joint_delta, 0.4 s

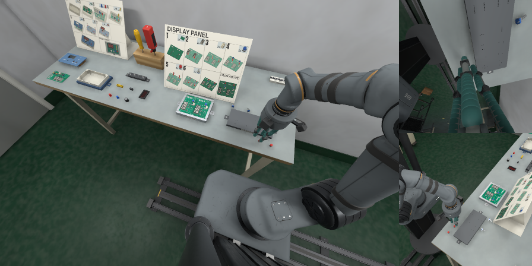R joints 62 -98 11 120 -16 58 -97, 369 30 53, 0 -1 -100, 88 47 0, 26. Torso joints 620. Base. Camera 0 190 635, 44 16 -88, 33 -94 0

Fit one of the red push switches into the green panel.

R513501519520521451491500
